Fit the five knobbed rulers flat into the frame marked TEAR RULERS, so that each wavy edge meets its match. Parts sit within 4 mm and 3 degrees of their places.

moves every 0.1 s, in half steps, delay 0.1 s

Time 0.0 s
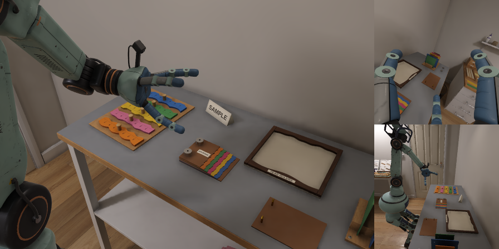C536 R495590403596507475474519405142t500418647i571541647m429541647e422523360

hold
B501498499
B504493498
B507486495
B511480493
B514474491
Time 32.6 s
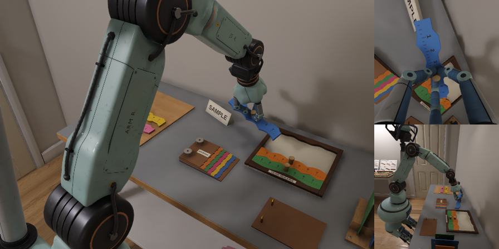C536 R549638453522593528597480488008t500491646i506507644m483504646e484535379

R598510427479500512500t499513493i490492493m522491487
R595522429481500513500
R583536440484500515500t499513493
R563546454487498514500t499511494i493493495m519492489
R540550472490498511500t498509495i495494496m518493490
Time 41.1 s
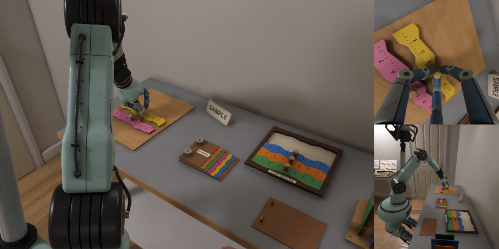C536 R453657491525591532596479482014t500486646i513508647m486508647e454545404

Rt500505498i493495496m507496496
R500500500t500510494i486492491m514492491
R500494500t500515492i481490487m518489488
R500484500i482491489
R500468500t500513493i484491490
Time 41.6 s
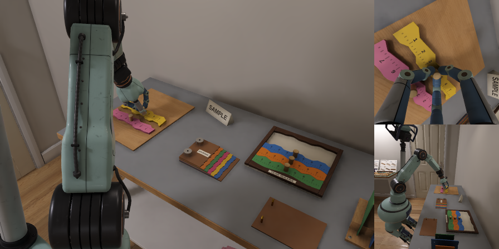C536 R453656491525591532596479482009t500488645i510506645m488507646e454545404

R503452499i486493491
R517440492501498503500
R535436486502498505500i486493492
R565442473503498508500
R589458464504496511500
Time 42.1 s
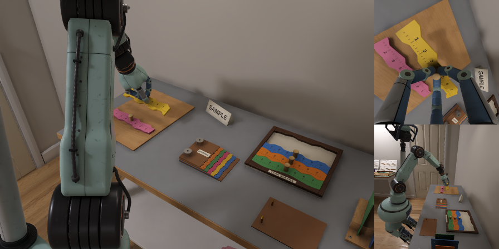C536 R459642488522592533597482483008t500488645i509505645m488507646e457539396

R606476457505496509500
R618488451506496507500m516488489
R619498452505498504500
R620500450504498502500
R619500452501498498500
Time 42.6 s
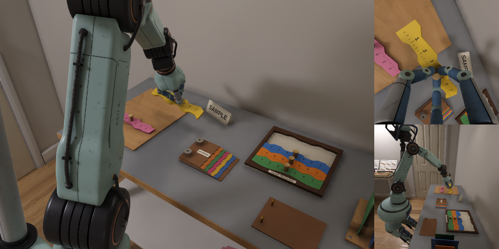C536 R489637476515591538598490486008t500488645i509505645m488507646e467531382

R619500452498500495500
R619500452497500492500
R619500452494500489500i486494492m516487489
R619500452493500488500
R619500454492502489500
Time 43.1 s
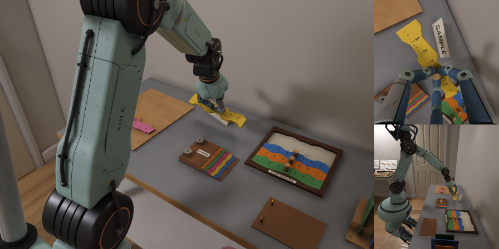C536 R522637463520591537598484486008t500488645i509505645m488507646e475531377

R621500453487502494500
R621500453483500499500
R620500455480500504500
R621502453479500508500
R620510455480500510500
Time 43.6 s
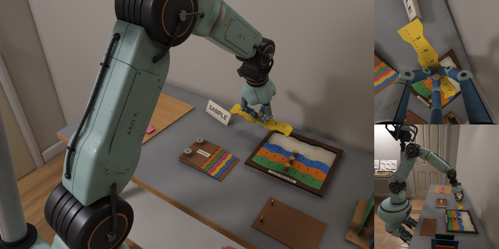C536 R555637450520595524598482488008t500488645i509505645m488507646e486536380

R617522457481498513500
R601538463484498515500
R578550470487500514500t499513493i487494493m517487488
R546550482490500511500
R521546492495500506500
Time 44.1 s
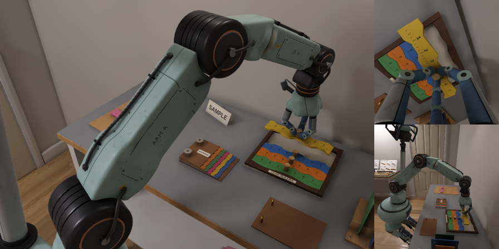C536 R582648439506599508600495492008t500488645i509506645m488507646e511556387

R507534499
R502518501
R498506499
hold
hold
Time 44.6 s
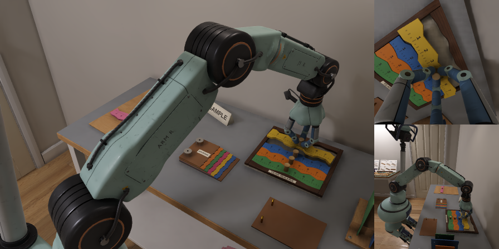C536 R583653439505600508600496492008t500488645i509506645m488507646e513559388

hold
R500502500496494503500
R500504500496488505500
R502506501
R501506498500496504500
R501506498
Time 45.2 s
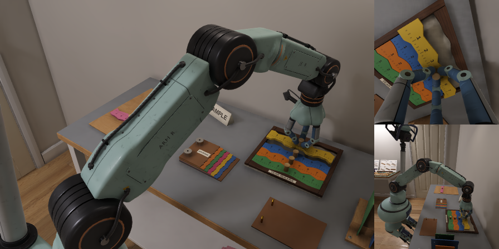C536 R583654439502600506600498497008t500488645i509506645m488507646e514561388

R501508498501500503500t499513493i488494493
R500508500
R500506500
R501504498
R501504498
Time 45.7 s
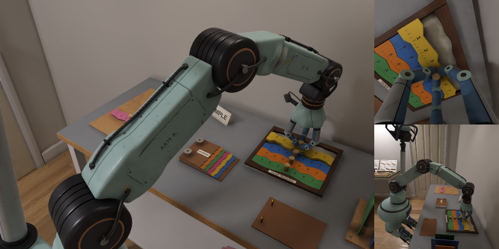C536 R583656439501600507600500498008t500488645i509506645m488507646e515562388

R501506498497500496500
R498508499496500494500
R498506499496500494500t499513493i489495494
R498504499t499513493
R499506497t499513493m517486487
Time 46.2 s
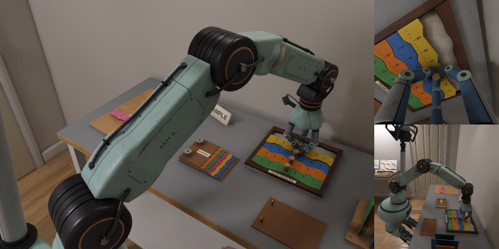C536 R583657438504600504600496498008t500488645i509505645m488506646e514562389

R499506497t499513493
Rt499513492
R500502500t499513493
Rt499513493m517487488
Rt499513492
Rt499510495i492496496m513490492
R500500500t500503499i497499499m504496498
Rt500499500i501501500m499500500
R500498500t500497500i503502500m497501500
Rt500495500i504502500m496502500
R500496500t500486500i513508500m489507500
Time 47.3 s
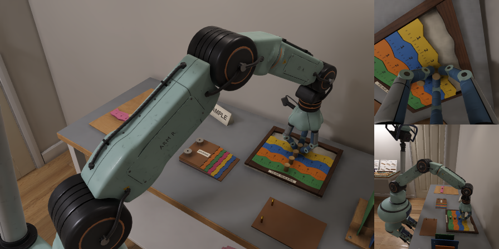C536 R582658438504600504600496498012t500486646i511507646m486507646e514561389

R500496500t500488501i512507501m491506501
R502492501i509505501
R500484500500498500500
R496468500501496498500
R488452503502492496500
